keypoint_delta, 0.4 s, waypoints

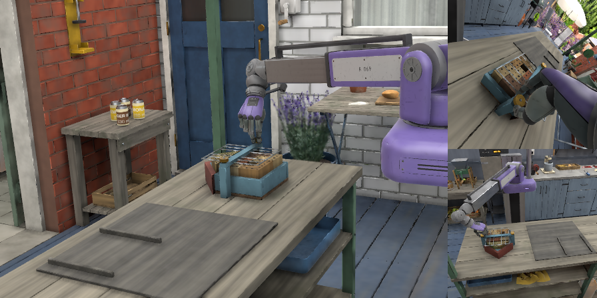R 82 549 2006, 0 100 0, -28 0 -96, 19, tips 14 28 122, 24 63 123, 6 62 123, -8 30 71, -16 30 62. Base. Camera 674, -1 28 96, 100 5 0

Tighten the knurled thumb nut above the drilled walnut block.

R501500499510500474488500530t503514496i498493498m500495498r500498494l500501497 B500500500
